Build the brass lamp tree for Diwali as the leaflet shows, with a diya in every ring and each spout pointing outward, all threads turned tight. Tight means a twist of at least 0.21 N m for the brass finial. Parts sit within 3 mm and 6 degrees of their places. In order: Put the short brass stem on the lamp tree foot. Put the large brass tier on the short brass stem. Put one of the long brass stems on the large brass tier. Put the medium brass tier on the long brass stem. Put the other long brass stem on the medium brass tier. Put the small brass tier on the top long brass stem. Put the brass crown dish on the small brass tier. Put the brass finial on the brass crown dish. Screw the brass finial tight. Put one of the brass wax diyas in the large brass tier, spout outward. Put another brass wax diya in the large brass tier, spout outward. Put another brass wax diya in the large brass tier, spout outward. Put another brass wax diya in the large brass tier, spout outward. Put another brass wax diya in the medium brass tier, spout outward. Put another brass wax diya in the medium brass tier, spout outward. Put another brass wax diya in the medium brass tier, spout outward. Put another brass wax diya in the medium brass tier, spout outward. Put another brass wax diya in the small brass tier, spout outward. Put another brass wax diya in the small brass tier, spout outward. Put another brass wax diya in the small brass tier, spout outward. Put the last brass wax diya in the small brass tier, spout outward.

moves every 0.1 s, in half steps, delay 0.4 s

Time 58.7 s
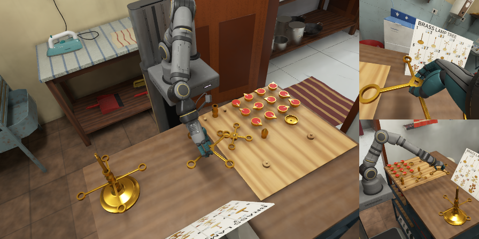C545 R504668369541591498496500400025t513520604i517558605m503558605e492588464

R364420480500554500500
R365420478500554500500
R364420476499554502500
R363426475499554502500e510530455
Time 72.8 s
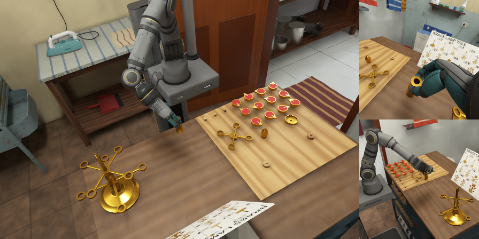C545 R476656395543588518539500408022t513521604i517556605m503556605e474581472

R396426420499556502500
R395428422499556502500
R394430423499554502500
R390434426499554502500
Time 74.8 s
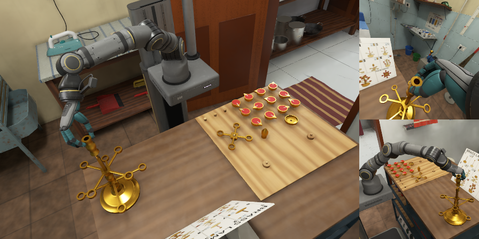C545 R416627355538589475444500417022t512521605i517556605m503556605e460600449

R502538501
R500542500
R502540501
R500530500
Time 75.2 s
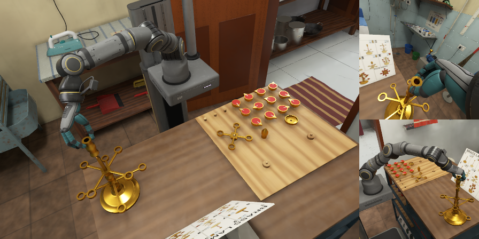C545 R415629355535591477444501417022t512521605i517556605m503556605e460601448

hold
hold
hold
hold
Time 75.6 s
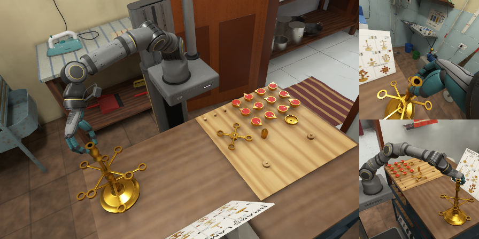C545 R415635355535591478444501417022t512521605i517556605m503556605e461601448

hold
hold
R502498501
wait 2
R502498501
hold
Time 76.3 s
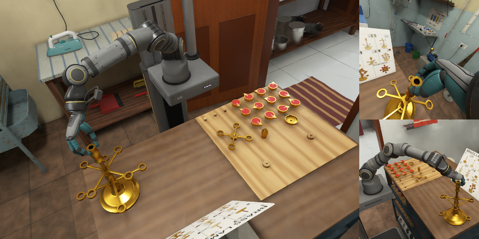C545 R415637355535591478444501417022t512521605i517556605m503556605e462601448

hold
R502520501e510504494
R502542501
R502562501
R500566500
R500558500t502511497
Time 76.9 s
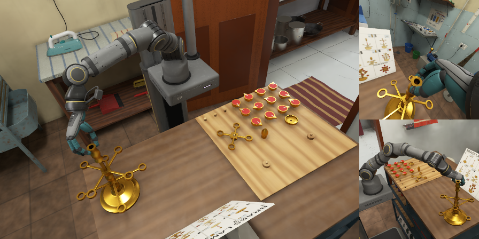C545 R415637355535591478444501417022t512521605i517556605m503556605e462600448

R500544500
R500532500
R502526501
hold
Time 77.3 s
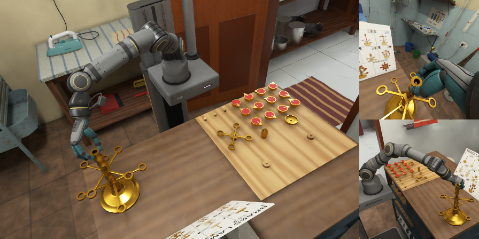C545 R416643355535591478444502417022t512521605i517556605m503556605e464601447

hold
R500502500
hold
hold
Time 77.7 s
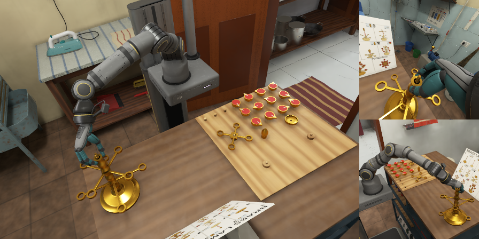C545 R415651355535591478444501417022t513522604i517556605m503556605e464602447

hold
Rt500505499i500497500m500498500
Rt499500500i500499500m500499500
Rt500499500i500501500m500501500
Rt500499500i500502500m500502500
R500498500t500498500i500503500m500503500
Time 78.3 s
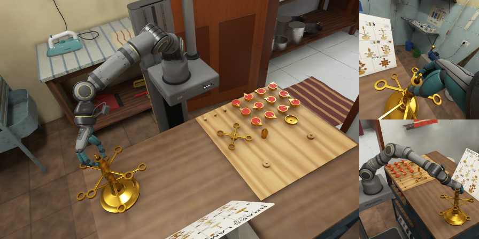C545 R415652355535591478444501417022t513522604i517556605m503556605e464602446

R503496499t500501500i500499500m500500499
R518482497502498501500t500496500i500505500m500506500
R539472492502494504500t500490500i500510500m500511500
R577474491503486506500t500487500i500514500m500514500
R606486496504480509500
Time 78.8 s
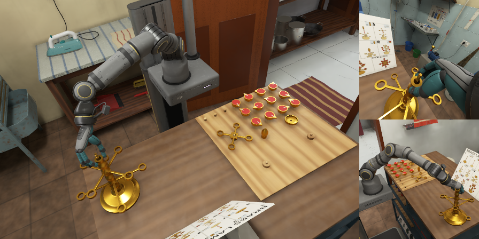C545 R415652355535591478444501417027t513519605i518558605m503558606e464602446

R631506508506474510500
R640522525506470510500
R644532538506468513500e569454549
R642538549506468513500
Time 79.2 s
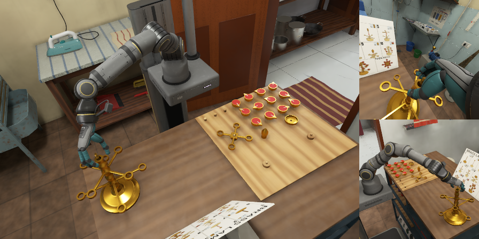C545 R420649354535592479446501416044t513511605i518568606m503568606e466601447

R640542552506470513500
R638544556505470512500
R637546558504470514500
R636546559504468514500
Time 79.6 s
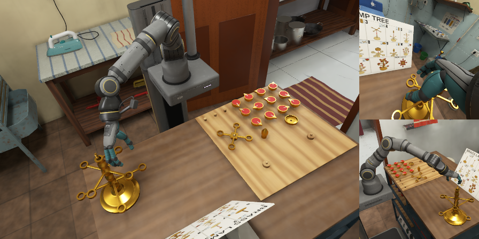C545 R440651357532594486459501409054t513506605i518573605m503573605e476594453

R635548563504468514500
R634550565504468514500
R633552566502470513500
R632554568501470514500
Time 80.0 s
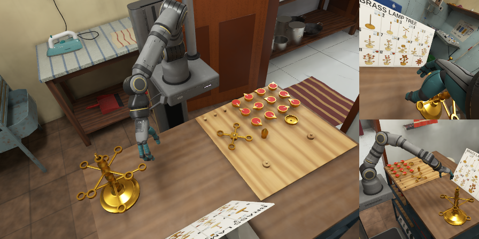C545 R459657364527596492472501404054t513506605i518573605m503573605e484588462

R629554569501470514500
R625556571501470514500
R620560576499470513500
R618564579499470513500
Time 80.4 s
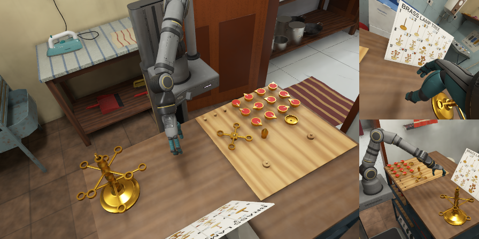C545 R480664374521598498488500401054t513506605i518573605m503573605e487583470

R614566583499470513500
R610568586499470513500
R605570587498470512500
R597572585498472512500e503510479
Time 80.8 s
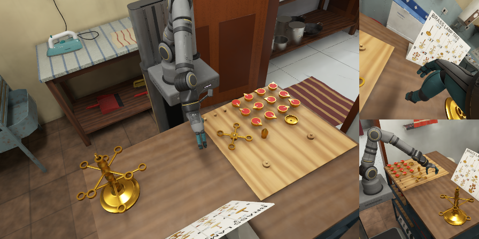C545 R502674386512599501506500400054t513506605i518573605m503573605e490582475

R578570570497476510500e501514466
R558564552499484506500
R534544529499490502500
R519526515
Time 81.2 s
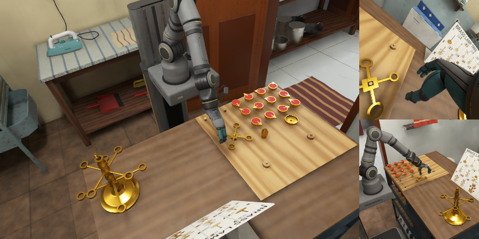C545 R519685399505600501522500402054t513506605i518573605m503573605e493582476

hold
R502502501
hold
hold
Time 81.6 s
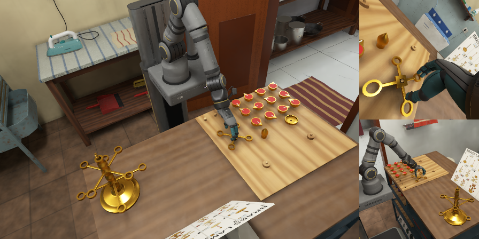C545 R529695408500600500532500405054t513506605i518573605m503573605e493585471

hold
hold
R497498498
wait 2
R498500499
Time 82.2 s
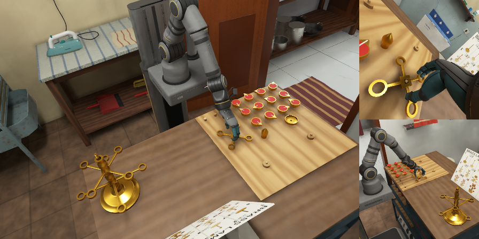C545 R530696409500600500533500405054t513506605i518573605m503573605e493585470

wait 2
R514512503
R527524509
R532536509
R527540509
R516530504
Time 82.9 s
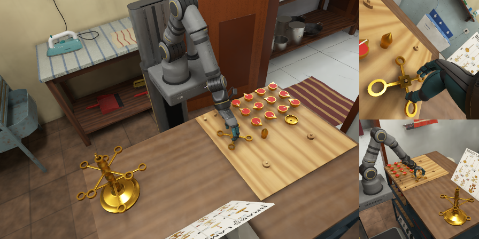C545 R530696409500600500533500405054t513506605i518573605m503573605e493585470

hold
hold
R500502500t500503500i500497500m500497500
Rt500505500i500495500m500495500
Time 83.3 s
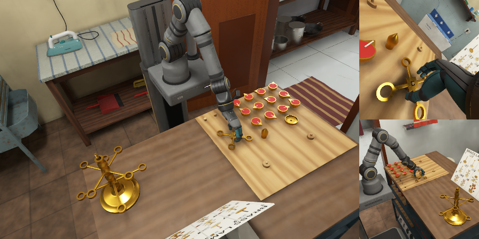C545 R534701410500600500533500405054t513506605i518573605m503573605e496588467

Rt500505500m500495500
Rt500505500i500495500m500495500
Rt500504500i500495500m500495500
Rt500504500i500495500m500495500
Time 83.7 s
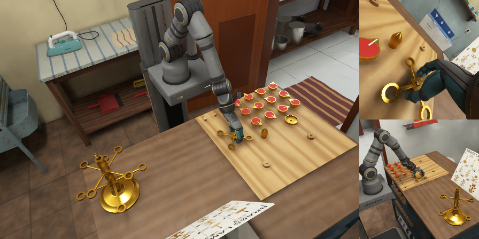C545 R535703411500600500533500405053t513507605i518572605m503573605e497589466

Rt500504500i500495500m500495500
Rt500504500i500495500m500495500
Rt500504500i500495500m500495500
Rt500504500i500495500m500495500
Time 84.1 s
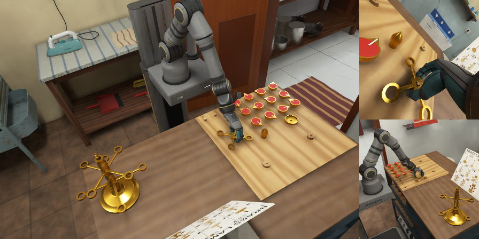C545 R535703411500600500533500405041t513512605i518566605m503566605e497589466

Rt500499500i500495500m501500500
Rt500503499i500498499m500498499
Rt500509498i500496498m500497498
Rt501515497i500494498m500495498
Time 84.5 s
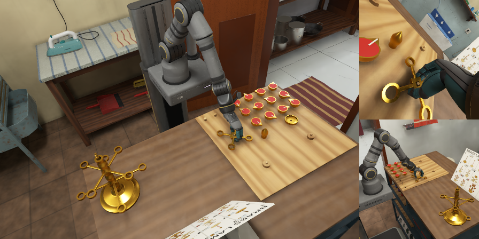C545 R535703411500600500533500405032t513516605i518560605m503561606e497589465

Rt501515497i500492498
hold
Rm500495499
hold
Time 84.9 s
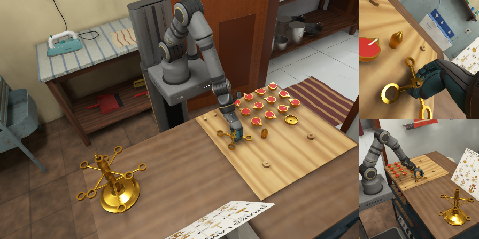C545 R535703411500600500533500405030t513517604i518558605m503560605e497589465

hold
R498494499
R498490499
R498482499
R500476500
R501466498
R497458498
R475456488
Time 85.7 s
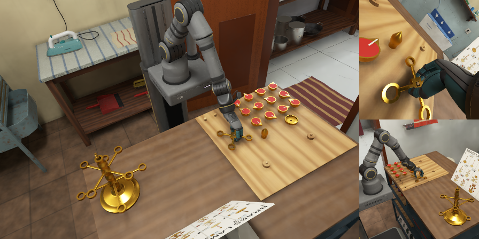C545 R535703411500600500533500405028t513518604i518557605m503560605e497589466

R448458477499504502500
R414466460499508502500
R388474450501510503500
R371478443502510501500
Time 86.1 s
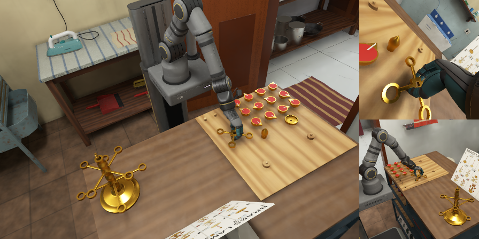C545 R535698411500600500533500405028t513518604i518557605m503560605e497587469

R364478439502512501500
R366468435499514502500
R370458433499514502500
R376446431499516502500
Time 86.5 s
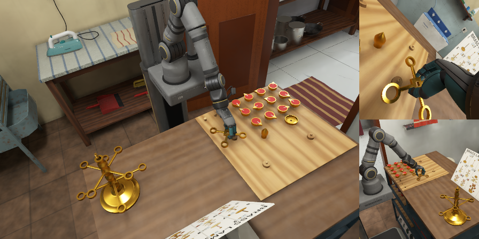C545 R525693406500600500530500405028t513518604i518557605m503560605e491584472

R381436430499516502500
R387426431499516502500
R394418432499516502500
R399410431499518502500
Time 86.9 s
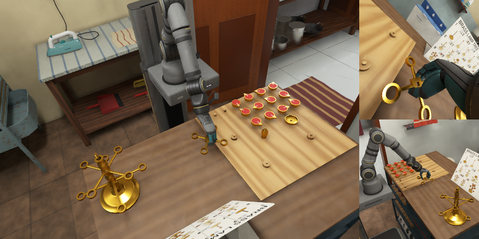C545 R505689397499600500524500403028t513518604i518557605m503560605e482582470

R401406432501518503500
R403402431501518503500
R403402436501520503500
R402400437498522503500
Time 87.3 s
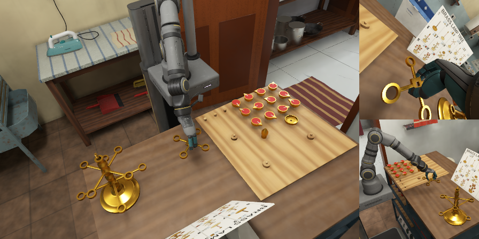C545 R487678386499600500515500401028t513518604i518557605m503560605e479581472

R400400441498524503500
R396400448498526503500
R392402455500530504500
R387406463500534504500
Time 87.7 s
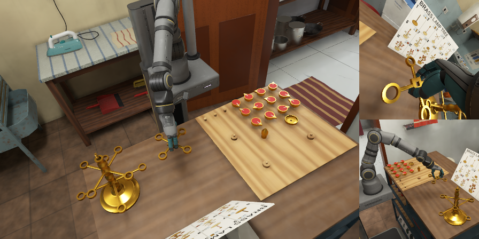C545 R472664376498600500506501400028t513518604i518557605m503560605e478582471

R382412472500538504500
R375426473501540503500
R369444467501538503500
R367472459501534503500
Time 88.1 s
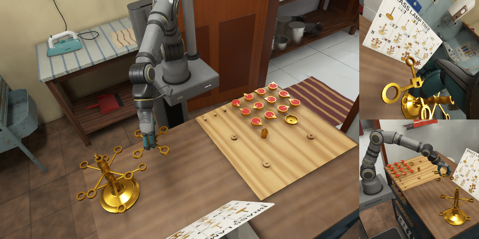C545 R458650368497600500495500400028t513518604i518557605m503560605e477584467

R371496452499528502500
R394520456499522502500
R420532463
R453528478499508502500
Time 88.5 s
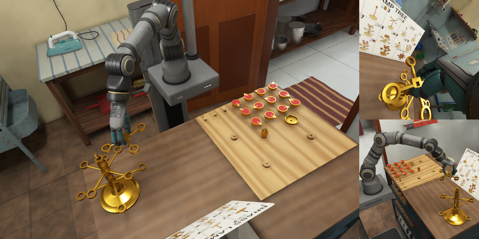C545 R440637363495600502475500403028t513518604i518557605m503560605e474588460

R476516489
R491506495
hold
hold
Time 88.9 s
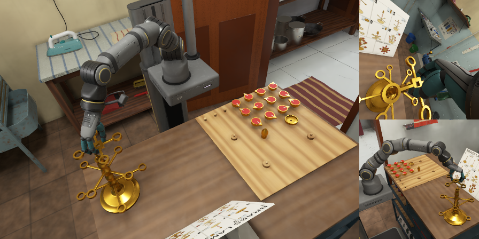C545 R421637357495600503461501408028t513518604i518557605m503560605e466599449

hold
hold
hold
R502496501
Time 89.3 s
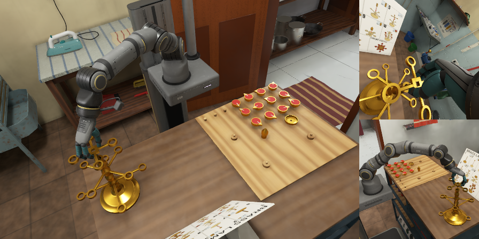C545 R417640354494600503458500409028t513518604i518557605m503560605e464601447

R503496502
hold
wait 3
R500504500499502497500
R500510500498504496500
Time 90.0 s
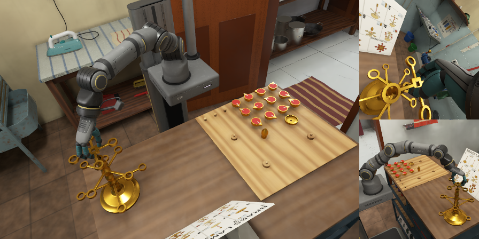C545 R417640354494600503458500409028t513518604i518557605m503560605e464601447

R500518500
R500522500t502513497i499493498m501494498
R502524501
R500524500
R500524500
R500524500500498500500
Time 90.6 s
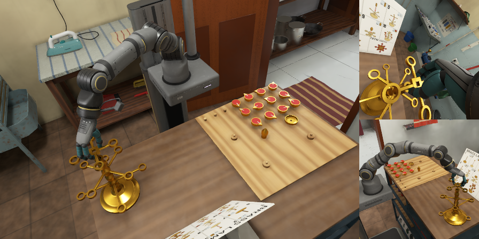C545 R417641354496600502457500410028t513518604i518557605m503560605e464601447

R500524500500496500500
R502520501
R502512501500496500500
R502506501
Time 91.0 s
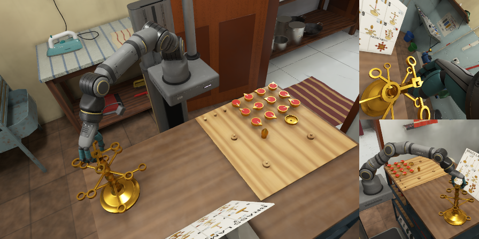C545 R417645354496600502457500410028t514518604i518557605m504559605e465601447

R502502501
hold
hold
R502498501500496500500
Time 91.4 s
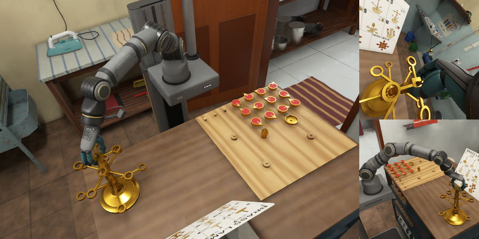C545 R417648354496600502458500409028t514518604i518557605m504559605e465601447

R502498501500492500500
hold
R503498499500494500500
Rt500513497
hold
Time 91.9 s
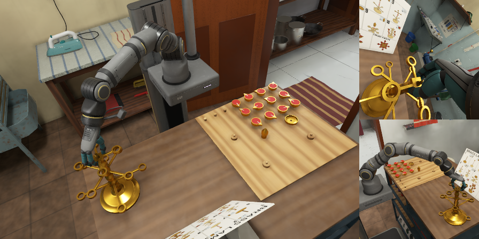C545 R417649354496600502460500408028t514518604i518557605m504560605e465601447

hold
Rt500510498i500494499m500496499
Rt500503500i500498500m500498500
R502498501t500499500i500501500m500501500
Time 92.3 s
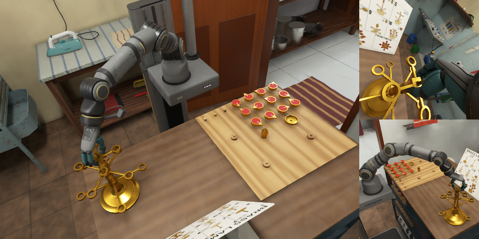C545 R417649354496600501463500407028t514518604i518557605m504560605e464601448

Ri500501500m500501500
Rt501498500i500502500m500502500
R503494499t501501500i500499500m500499500
R511478501500498500500t501497500i500502500m500502500
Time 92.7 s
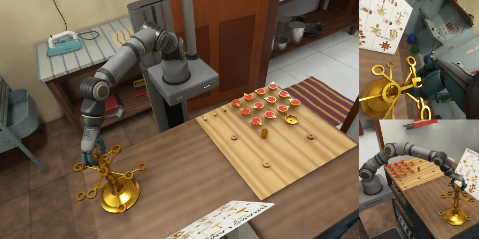C545 R417649354496600501463500407029t513517604i518558605m503560606e464601448

R526456503t500491500i500510500m501509499
R554438510498494499500t500483499i500519499m501515499
R583434515499492497500t500486500m501516499
R610448526499490497500t499493500i500508500m500508500
R628468534501490498500t499499500m499501500
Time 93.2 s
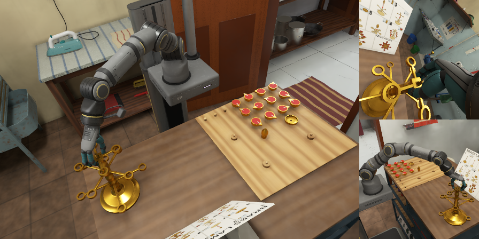C545 R417648355496600502463500407033t513516604i518560605m503562606e464600448

R637492542501490498500i500499501e570444567
R642508546501492498500t500501500
R641522551501494498500i500499500
R640532552501494498500
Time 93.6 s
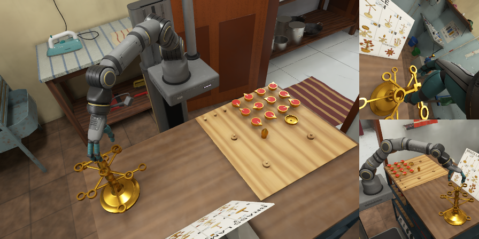C545 R425640356497600501466499406064t513501604i518577605m504578605e469595452

R638538553
R638542553501496498500
R635544554501496498500
R635546554501496498500
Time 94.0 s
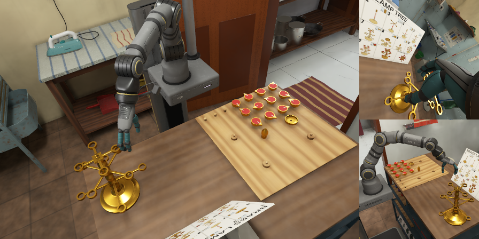C545 R449639363497600500471499404063t512502604i518577606m503577605e479586463

R635548554501496498500
R635548554501496498500
R635548554501496498500
R635548554501496498500
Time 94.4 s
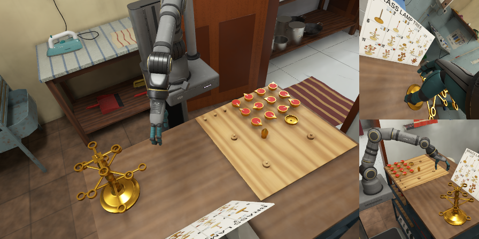C545 R467644370498600500472499404062t513502604i518576605m503577605e485582473

R633548553501496498500
R633548553500496500500
R633548553500496500500
R635548554500496500500
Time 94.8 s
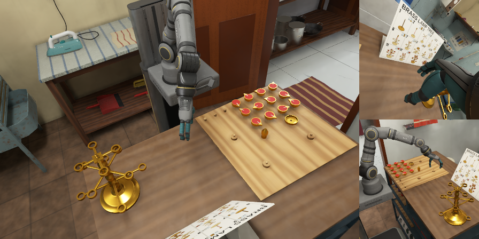C545 R491652379498600500475500403062t513502604i518576605m503577605e489580479

R634548556501496498500e566524522
R634548556501496498500
R631548556501496498500
R633546557
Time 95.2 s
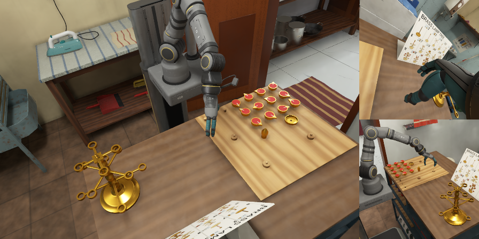C545 R509659386499600500476500403062t513502604i518576605m503577605e496581483

R633546557501496498500
R632546559
R629548560
R628548562498498499500
